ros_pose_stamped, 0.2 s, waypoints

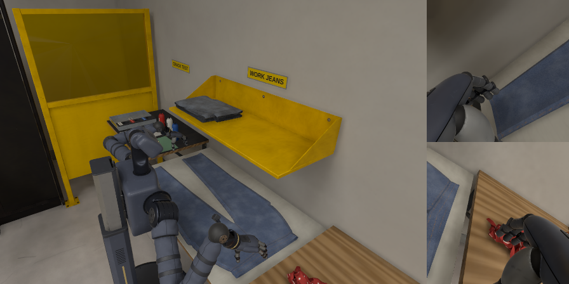R 327 -486 952, 17 -3 -98, 97 -18 17, 83, tips 15 -2 124, 21 96 125, 4 96 125, -12 97 122, -28 97 106. L 428 499 953, 17 1 -99, -98 -7 -17, 83, tips 15 2 124, 21 -96 125, 4 -96 125, -12 -97 122, -28 -96 107. Base. Camera -157 -1073 1832, 42 78 -45, 88 -47 1
right_pose: {position: {x: 0.3270, y: -0.4863, z: 0.9520}, orientation: {x: 0.766, y: 0.636, z: 0.057, w: 0.066}}
right_gripper: {position: 0.0829}
right_thumb: {thumb_x: 0.0150, thumb_y: -0.0021, thumb_z: 0.1244}
right_index: {index_x: 0.0210, index_y: 0.0957, index_z: 0.1252}
right_middle: {middle_x: 0.0040, middle_y: 0.0959, middle_z: 0.1253}
right_ring: {ring_x: -0.0125, ring_y: 0.0968, ring_z: 0.1217}
right_little: {little_x: -0.0282, little_y: 0.0967, little_z: 0.1062}
left_pose: {position: {x: 0.4283, y: 0.4988, z: 0.9530}, orientation: {x: -0.730, y: 0.678, z: -0.060, w: 0.062}}
left_gripper: {position: 0.0832}
left_thumb: {thumb_x: 0.0152, thumb_y: 0.0022, thumb_z: 0.1244}
left_index: {index_x: 0.0210, index_y: -0.0961, index_z: 0.1250}
left_middle: {middle_x: 0.0041, middle_y: -0.0957, middle_z: 0.1253}
left_ring: {ring_x: -0.0125, ring_y: -0.0968, ring_z: 0.1216}
left_little: {little_x: -0.0278, little_y: -0.0957, little_z: 0.1067}
base: {forward: 0.0000, left: 0.0000, turn_left: 0.000}

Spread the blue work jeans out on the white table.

right_pose: {position: {x: 0.3279, y: -0.4845, z: 0.9520}, orientation: {x: 0.766, y: 0.637, z: 0.053, w: 0.064}}
right_gripper: {position: 0.0825}
right_thumb: {thumb_x: 0.0151, thumb_y: -0.0026, thumb_z: 0.1250}
right_index: {index_x: 0.0210, index_y: 0.0956, index_z: 0.1258}
right_middle: {middle_x: 0.0041, middle_y: 0.0961, middle_z: 0.1253}
right_ring: {ring_x: -0.0125, ring_y: 0.0966, ring_z: 0.1218}
left_pose: {position: {x: 0.4274, y: 0.5002, z: 0.9527}, orientation: {x: -0.731, y: 0.677, z: -0.061, w: 0.062}}
left_gripper: {position: 0.0826}
left_thumb: {thumb_x: 0.0153, thumb_y: 0.0019, thumb_z: 0.1240}
left_index: {index_x: 0.0210, index_y: -0.0955, index_z: 0.1248}
left_middle: {middle_x: 0.0041, middle_y: -0.0966, middle_z: 0.1253}
left_ring: {ring_x: -0.0125, ring_y: -0.0969, ring_z: 0.1217}
left_little: {little_x: -0.0281, little_y: -0.0966, little_z: 0.1064}
base: {forward: 0.0010, left: 0.0000, turn_left: -0.018}
